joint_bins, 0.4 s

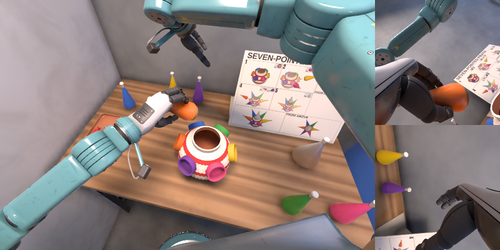R joints 108 9 -100 67 -123 99 -135, 612 -163 296, -14 -61 -78, 99 -11 -9, 88, tips 15 -5 124, 21 98 125, 4 98 125. L joints 36 29 -54 125 8 -27 28, 444 -54 250, 52 -62 -58, -30 51 -81, 37, tips 15 -15 124, 21 -69 125, 4 -66 125. Torso joints 322. Base. Camera 137 -14 571, 60 -12 -79, -20 -98 0

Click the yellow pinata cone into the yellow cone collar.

128 128 128 129 128 128 128 233 128 128 128 128 128 128 128 128 128 128 128 128 128 128 128 128 57 128 128 128 128 128 128 128 128 128 128 138 158 158
